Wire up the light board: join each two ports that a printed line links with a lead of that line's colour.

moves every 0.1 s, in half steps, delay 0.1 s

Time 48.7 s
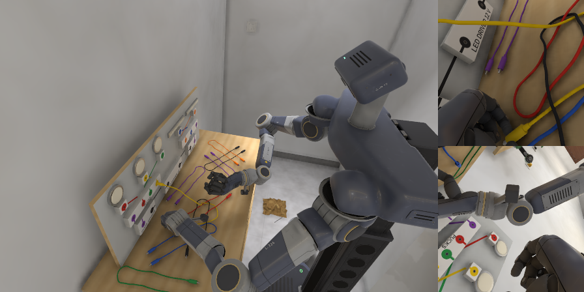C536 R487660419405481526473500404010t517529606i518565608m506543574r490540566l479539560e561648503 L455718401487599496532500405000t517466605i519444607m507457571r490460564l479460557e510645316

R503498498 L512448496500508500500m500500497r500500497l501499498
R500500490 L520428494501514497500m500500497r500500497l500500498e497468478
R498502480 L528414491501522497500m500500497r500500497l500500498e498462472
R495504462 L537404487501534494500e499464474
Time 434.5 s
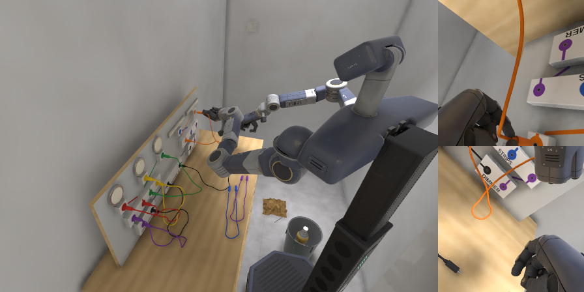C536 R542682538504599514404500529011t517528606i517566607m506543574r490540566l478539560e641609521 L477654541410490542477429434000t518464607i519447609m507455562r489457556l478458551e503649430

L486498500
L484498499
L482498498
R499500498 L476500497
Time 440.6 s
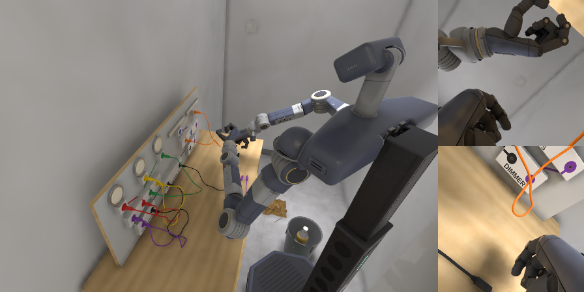C536 R531707531504599513405500531011t517528606i517566607m506543574r490540566l478539560e626625518 L504660513441482578420500440011t517471606i518434608m506457574r490460566l478461560e514676380

R504542495 L502498499
R503540498e488520494
R502534499
R501526497t501504500i501496500
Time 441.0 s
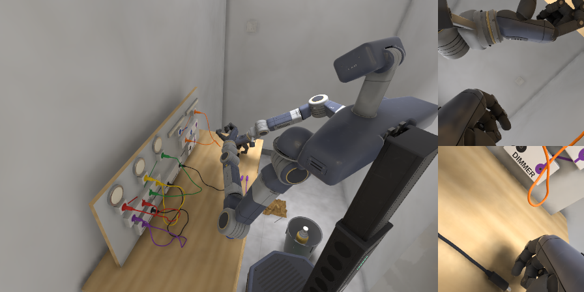C536 R532715531505599513405500532011t517528606i517566607m506543574r490540566l478539560e625629517 L504660513441482578420500440011t517471606i518434608m506457574r490460566l478461560e514676380

R502518499t501505500
R502510499i500496500
R502502499i500496500
R503500498500502500500t500501500i500496501
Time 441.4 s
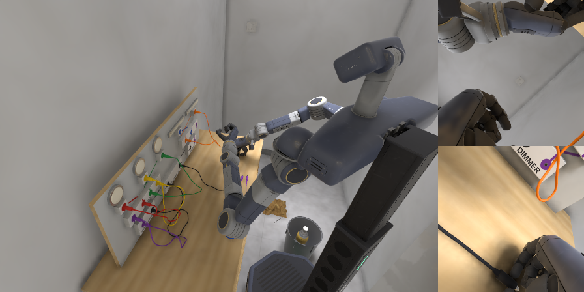C536 R531719531504599513405500531005t518533606i518562607m506543574r490540566l478539560e624632516 L504660513441482578420500440011t517471606i518434608m506457574r490460566l478461560e514676380

Rt500501500i501496501
Rt500502500i501496500
Rt500503500i501495500
Rt500501499i500498499 L503498498
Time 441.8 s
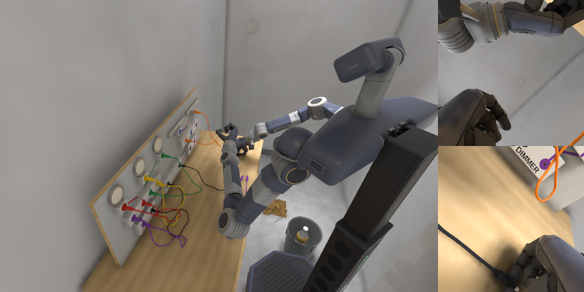C536 R531719531504599513405500532002t518534607i519558608m506543574r490540566l478539560e624632516 L504660513441482578420500440011t517471606i518434608m506457574r490460566l478461560e514676380

R503496498t500505497i500495497m500500498r500500498l501501498 L506496488
R503488498500498500500t501509495i501492495m500500497r500500497 L513494476500502500500
R501470497500496500500t501510495i502491495m500500497l501501497 L522488458
R499456496500492500500t501510495i502490495m500500497r500500497 L531482439501504502500
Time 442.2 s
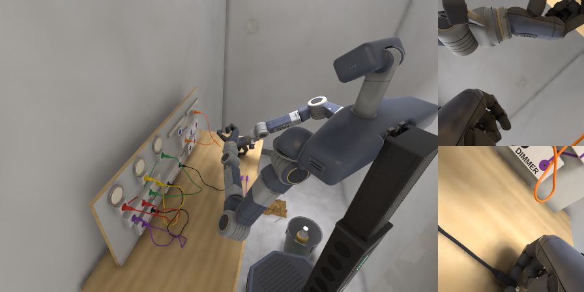C536 R531716531504599513405500531000t518535605i519557607m506543571r490540564l479540558e625630517 L507659508441482579420500440011t517471606i518434608m506457574r490460566l478461560e515676375

R494442492498484501500m500500497r500500497l501500498e508460509 L541478423501506502500
R490430490497476502500m500500497l500500498e504452509 L547478414500506500500
R485420486497466502500m500500497r500500497l500500498e507464507 L547484428502506499500
R481416484496458501500 L544492455500506500500
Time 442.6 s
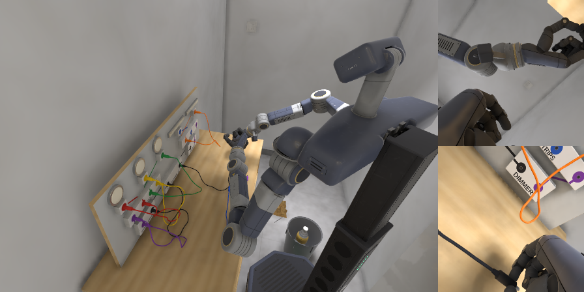C536 R530704529502599512402500518000t518536605i519557607m506544568r490540561l479540555e626623519 L515655493444481581418500443011t517471606i518434608m506457574r490460566l478461560e517673362

R480414485494452499500m500500497r500501497l500501498 L537502497500506500500
R477414484494448499500 L528516534500506500500
R476418483494448499500m500500497r500501498l500501498 L519526570500506500500
R477422482494450499500 L513532589500506500500
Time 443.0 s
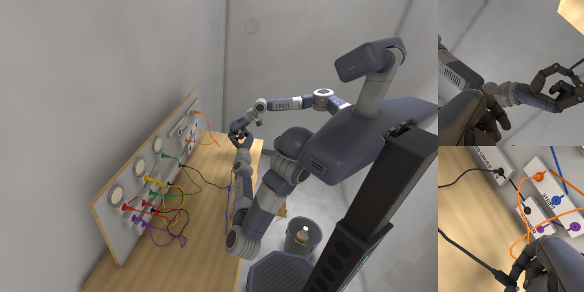C536 R524683525498600508403500477000t518536605i519557607m506544565r490541558l478541553e625621519 L522657498448481584415500447011t517471606i518434608m506457574r490460566l478461560e519675365

R481432484497458499500t501509496m500501498r500501498l500501498e460486491 L512530584500506500500
R487446485497468499500e463480492 L511524568
R492462489497478499500 L509514548501502502500
R497474492498486501500 L506508530
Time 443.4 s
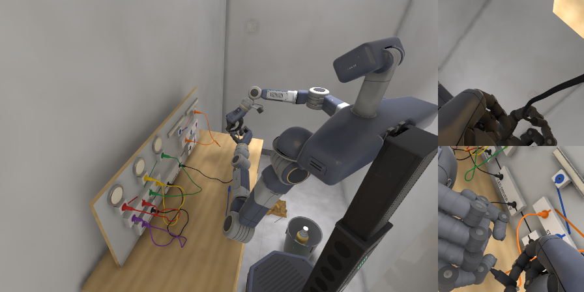C536 R520672522497600505411500455000t518536605i519557608m506544563r490542556l478542551e620619517 L524663513451481585414500450011t517471606i518434608m506457574r490460566l478461560e519679378

R499488496500492500500 L502504513
hold
hold
hold
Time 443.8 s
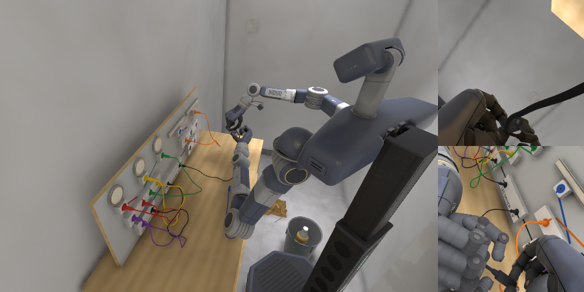C536 R520670522497600504413500450000t518536605i519557608m506545563r490542556l478542551e617618517 L524664516451481585413500450011t517471606i518434608m506457574r490460566l478461560e519680382

hold
hold
R504500499
hold
R502500499
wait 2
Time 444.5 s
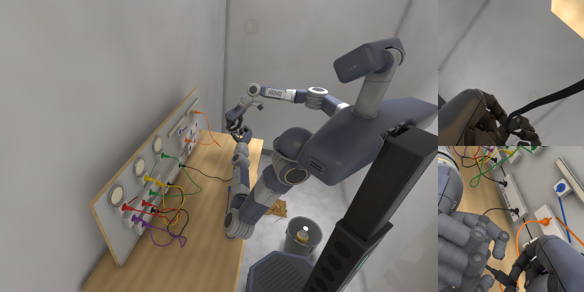C536 R520670522497600504413500451000t518536605i519557608m506545563r490542556l478542551e617618517 L524664516451481585413500450011t517471606i518434608m506457574r490460566l478461560e519680382

L502502499
L502504499499498498500
L503506501
L503506501497496499500t500496500i500504500
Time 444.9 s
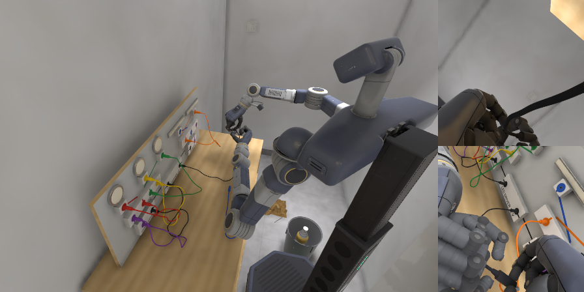C536 R520670522497600504413500451000t518536605i519557608m506545563r490542556l478542551e617618517 L524665516450482585414500449011t517471606i518434608m506457574r490460566l478461560e520680382

L503506501497496499500i500505500
L503504501499498498500i500505500
Lt501498500i501505500
Lt501498500i501505500
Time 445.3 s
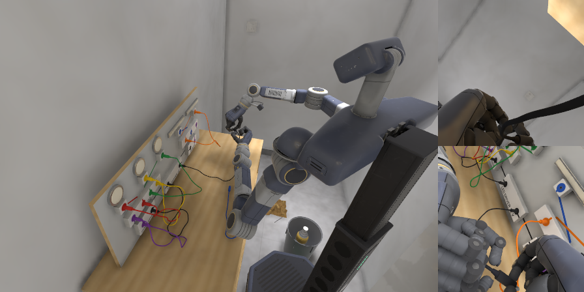C536 R520670522497600504413500451000t518536605i519557608m506545563r490542556l478542551e617618517 L524666517448483584415500448004t517467606i518440608m506457574r490460566l478461560e522681383

Lt500498500i500505500
Lt500497500i501505500
Lt500497500i501505500
Lt500497500i501505499
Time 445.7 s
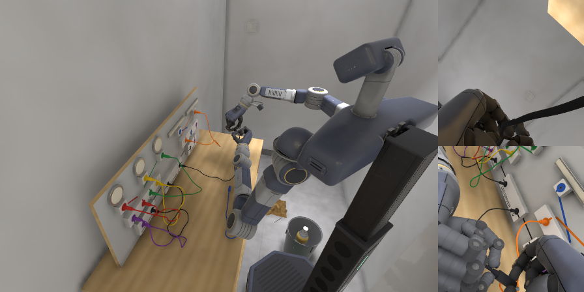C536 R520670522497600504413500451000t518536605i519557608m506545563r490542556l478542551e617618517 L524666517448483584415500448000t518464606i519446608m506457574r490460566l478461560e522681383

Lt500497500i500505499
Lt500500499i500502498
Lt500495497i501506496m500500498r500500498l500500498
Lt501490494i502510493m500500497r500500497l501500497
Lt501489494i502511493m500500497
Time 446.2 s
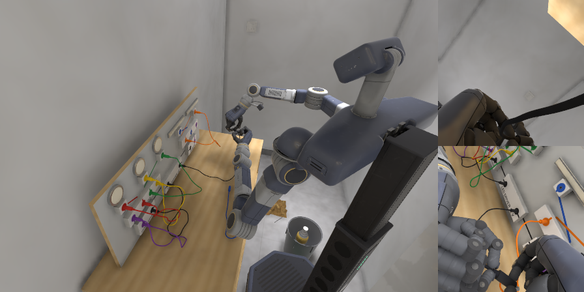C536 R520670522497600504413500451000t518536605i519557608m506545563r490542556l478542551e617618517 L524666517448483584415500448000t518464606i519448608m507456573r490460565l478461559e522681383

L501500497m500500497r500500497l501499497
Lm500500497r500500497
Lm500500497l500500498
Rt501507497i501492495r500501500 Lm500500497r500500497l500500498
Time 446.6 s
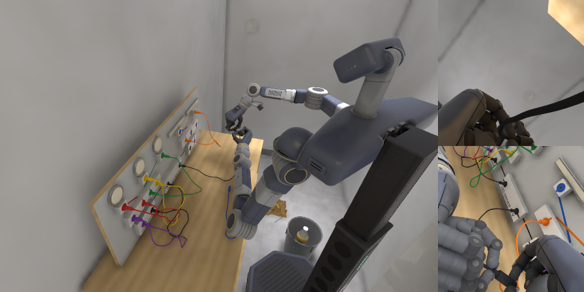C536 R520670522497600504413500451000t517536605i519557608m506545563r490542556l478542551e617618517 L524666516448483584415500448000t517464606i520448608m507456570r490460562l479460556e522681383

Rt500502499i500497498
R503498501t500499500i500501500r500499500 Lm500500497r500499497l500499498
Rt500498500i500502500r500499500
R502496499t500496501i500503500 Lm500500497l500499498
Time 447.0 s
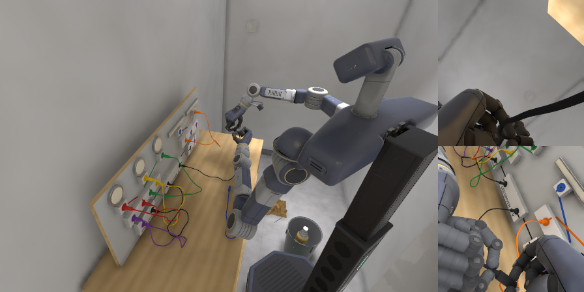C536 R520670522497600504413500451001t517535606i518558608m506545563r490542556l478542551e617618517 L524666516448483584415500448000t517464606i520448608m507456566r490460559l479460553e522681383

R500490500t500495500i500503499 Lm500499498r500499498
R499484503t500492501i499510499m500499505r500499502l500498504
R498474504m500498507r500499506l500499503
R496468505t500499500i499502500m500498507l501498506 L501498497i501511493m500499499r499498499l500499499
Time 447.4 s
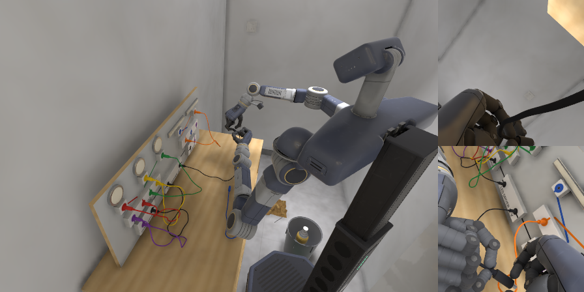C536 R520669523497600504413500451010t517529606i518563607m506544564r490541556l478541551e617617516 L524666516448483584415500448000t517464606i520448608m507456563r490459556l478459551e522681383

R499472506m500500506l501500503 L494496495497496502500
R503480505m500501505r500500502l500500503 L486494490495490506500
R514478510500504500500t500501500r500500502l500500502 L476500487490484510500
R530474515500508500500 L470512485485476513500
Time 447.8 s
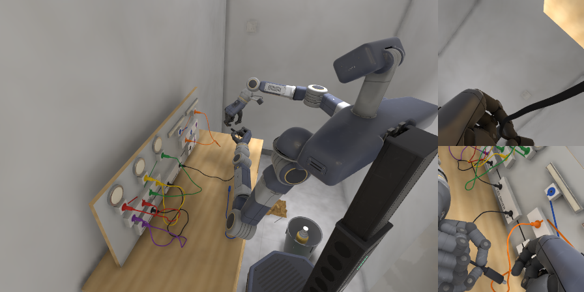C536 R519663524497600504413500450011t517528606i517566607m506543573r490541562l478540557e616615516 L522666516446484582417497445000t517464606i520448608m507455562r490457556l478458551e521681382

R551470521503512501500r500500502e555478516 L464530484480466516500
R570468524503514501500r500500502l500500501e576478518 L464550484475460520500
R588474524501518502500e592480517 L469570487472456519500
R595484517501520502500 L476588490468456517500e587524530
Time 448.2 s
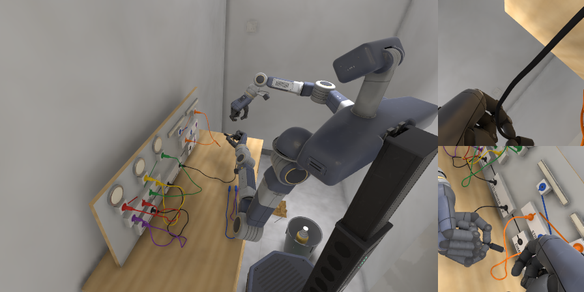C536 R531656530497600506409500459011t517528606i517566607m506543574r490540565l478540559e633610520 L512674512427488567436476427000t517464606i520448608m507455562r490457556l478458551e536686383

R588496500503522501500r500500501l501499501 L477598492468458513500e531506534
R571508475503522501500 L469586494471462511500
R550522446502522499500 L457566501477468506500
R533534426502522499500 L446546506483476504500
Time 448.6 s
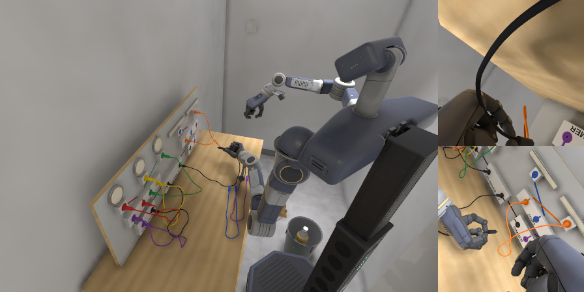C536 R549657528497600508403499475011t517528606i517566607m506543574r490540566l479539560e652606520 L506694510411493545463453420000t517464606i520448608m507455562r490457556l478458551e536686391

R521542407503522501500 L435526511490486502500
R516548396503522501500 L427510514496492501500
R512550392503522501500e481458496 L427500517
R511550390502522499500e458468500 L427498517
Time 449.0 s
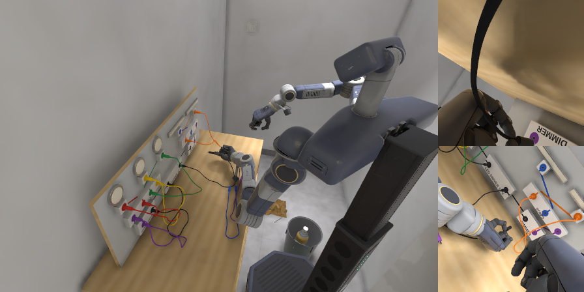C536 R554667509499599511400500492011t517528606i517566607m506543574r490540566l479539560e655599519 L491699513407494535473447419000t517464606i520448608m507455562r490457556l478458551e527683398

R511550393502522499500e446506506 L435498516
R509548401502522499500e443540513 L448498512
R507538419501520502500e444548510 L467496508
R507530437501516502500 L479496505
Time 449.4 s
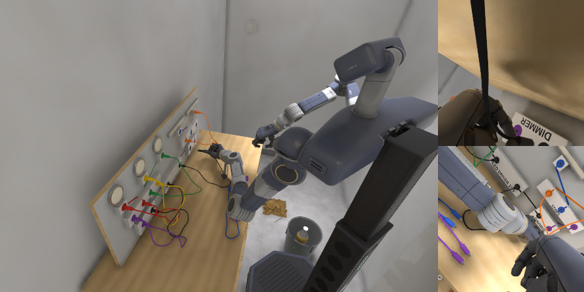C536 R556677487502599513400501507011t517528606i517566607m506543574r490540566l479539560e643604520 L478699516407494536472448419000t517464606i520448608m507455562r490457556l478458551e521679401

R507520454503510501500 L491498501
R506512469503506501500
R501504484
hold
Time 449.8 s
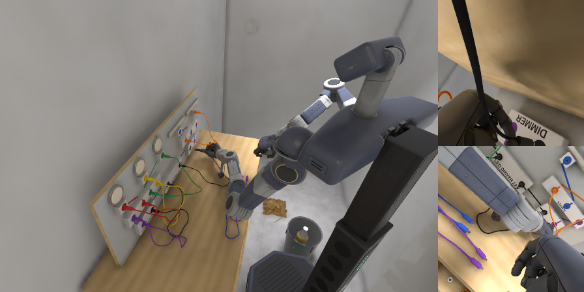C536 R557681478502599514401500514011t517528606i517566607m506543574r490540566l479539560e637610521 L476699517407494536472448420000t517464606i520448608m507455562r490457556l478458551e521679402

hold
R502500499
hold
L498496501502504506500
L493496505502510513500
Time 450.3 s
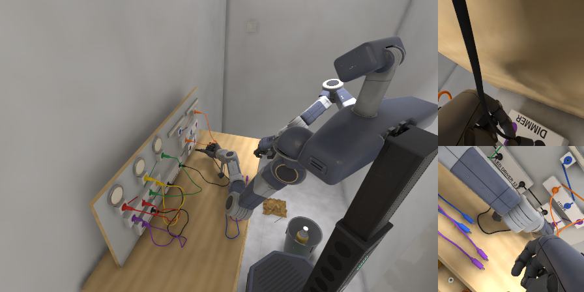C536 R557681478502599514401500514011t517528606i517566607m506543574r490540566l479539560e637610521 L476699517407494536472448420000t517464606i520448608m507455562r490457556l478458551e521679402

L488498504502508510500
L485498503
L485498503
L490498502
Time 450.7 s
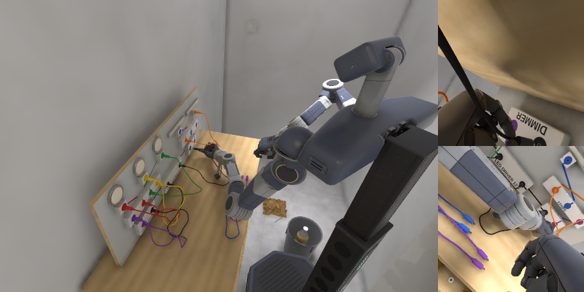C536 R557681478502599514401500514011t517528606i517566607m506543574r490540566l479539560e637610521 L473698518409488540472447420000t517464606i520448608m507455562r490457556l478458551e520678402

L490498502
L487498502
L486498500
L484496499
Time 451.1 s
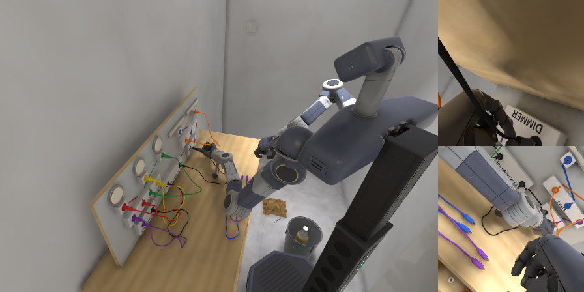C536 R557681478502599514401500514011t517528606i517566607m506543574r490540566l479539560e637610521 L471698519409488540472447420000t517464606i520448608m507455562r490457556l478458551e519678403

L477496499
L474498498
L472498498
L466496497
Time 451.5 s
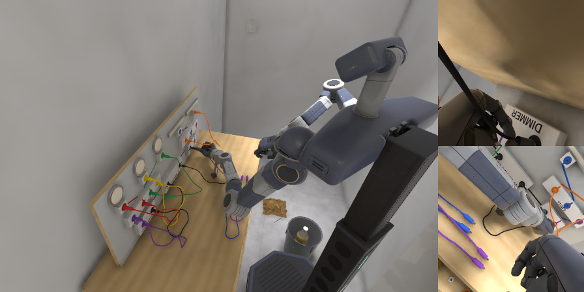C536 R557681478502599514401500514011t517528606i517566607m506543574r490540566l479539560e637610521 L470698520410488541471447420000t517464605i520448608m507455562r490457556l478458551e518677403

L464496498
L463494496
hold
hold
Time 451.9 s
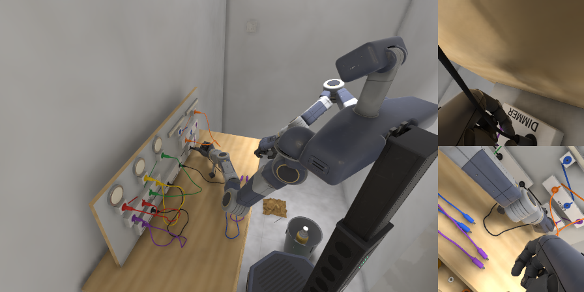C536 R558681478502599514401500514011t517528606i517566607m506543574r490540566l479539560e637610521 L467698520410488541470447420000t516464605i520447607m507455562r490457556l478458551e517676404

L482498495
L492498496
L499500496
L505500497
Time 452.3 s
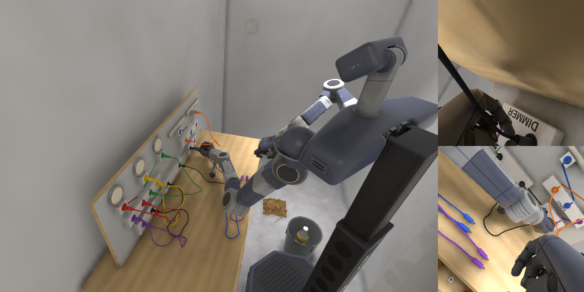C536 R557681478502599514401500514011t517528606i517566607m506543574r490540566l479539560e637610521 L468698520409488540471447420000t516464606i520447608m507455562r490457556l478458551e517677404

hold
L504498495
hold
hold
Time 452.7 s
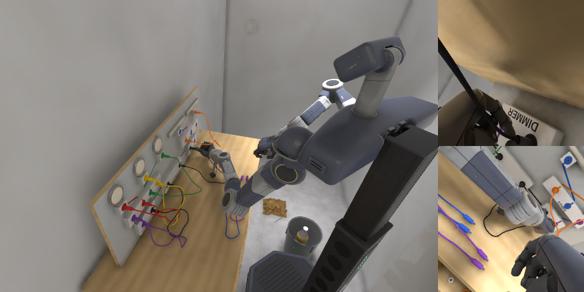C536 R557681478502599514401500514011t517528606i517566607m506543574r490540566l479539560e637610521 L468698520409488540472447420000t516464606i520448608m507455562r490457556l478458551e518677404

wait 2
L503498498t502491496i501509494
Lt502494498i501506497
hold
L503498498i500506496
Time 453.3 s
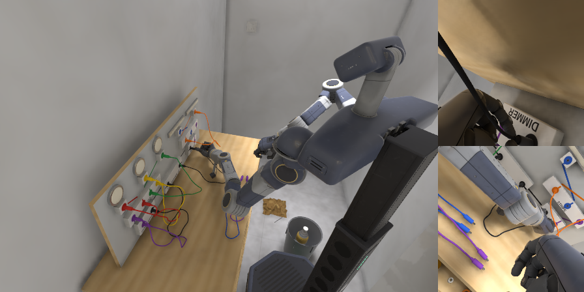C536 R557681478502599514401500514011t517528606i517566607m506543574r490540566l479539560e637610521 L468698520409488540472447420000t517464607i521448609m507455562r490457556l478458551e518677403

hold
hold
L503498498t501496498i500504497m500501501r500500501l500500501
L505498497t500504501i499492500m500501505r500500503l501502504
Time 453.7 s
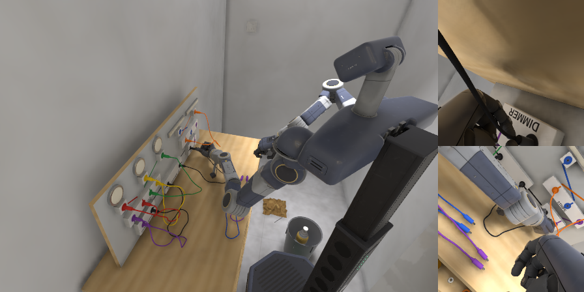C536 R557681478502599514401500514011t517528606i517566607m506543574r490540566l479539560e637610521 L468698520409488540472447420000t517464607i520448609m507455563r490457556l478458551e518677403

L507498495t498514501i498479500m500501508r500502507l501502506
L507498495t498519501i497475500m500499508r500503508
L511498495t499515500m500500506r500502506
R502498499 L520498494t500508499m500501504r500501503l500500502
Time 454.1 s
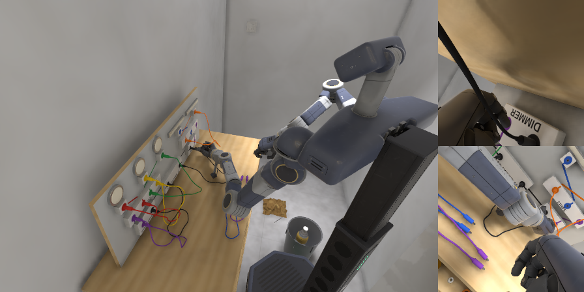C536 R557681478502599514401500514011t517528606i517566607m506543574r490540566l479539560e637610521 L470698519409488540472447420026t515481608i517425608m507455572r490460564l479460557e519678403

R506498508 L536498492r500500502
R513496518 L555496491l500500502
R520494532499502498500 L575494489
R528492547e559476498 L587494488
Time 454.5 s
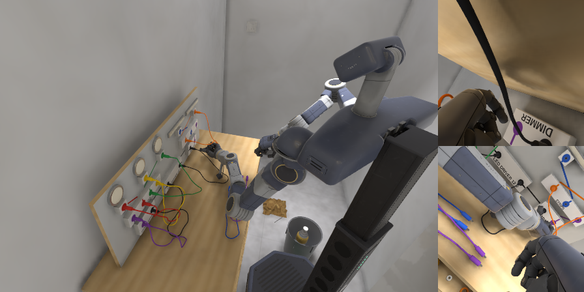C536 R559681482502599514401500515011t517528606i517566607m506543574r490540566l479539560e642608521 L481698518409488540472447420029t515483607i517423608m507457574r490460566l478460559e523681400

R533490562e576466494 L594492488l501501501
R534490569e574464487 L591486488503502501500t501495500i500504500
R522496560e554474490 L575474482506508498500t502488499i501512500
R506504540500502500500e521490495 L553462475509514496500t501496499i500503499
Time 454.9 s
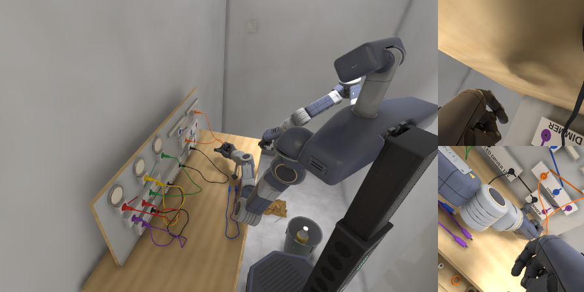C536 R565679495502599514401500515011t517528606i517566607m506543574r490540566l479539560e654603519 L498695516410488542470448420025t516481607i517425608m507457574r490460566l479461560e529683398

R482512513e486510505 L526448467514518495500i500502500
R466520490e458524510 L505438462515522494500t500496500i500504500
R458522475 L492434464517524493500t500501500i501506499m500500499r500500499l500500499
R458520471 L483434468518522495500t500499500i500503500m500500501r500499500l500500501
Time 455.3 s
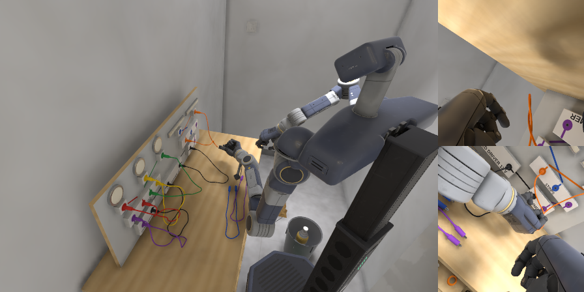C536 R561683497503599513401501516011t517528606i517566607m506543574r490540566l479539560e653604520 L504684509416487553456458421016t517475606i517432608m507457574r490460566l479461560e539687387

R458520468 L479438470515520494500t501497500i500501500r500499500l500500501
R457522466 L477444467514520493500t500496499i500503499m499500500r500500499l500500499
R451530461500502500500e430538497 L472442456516526489500t500497500i500501500m499500500r500501500l500500499
R445540456e418544491 L464436442520532486500t500498499i500504499m500500499r500500499
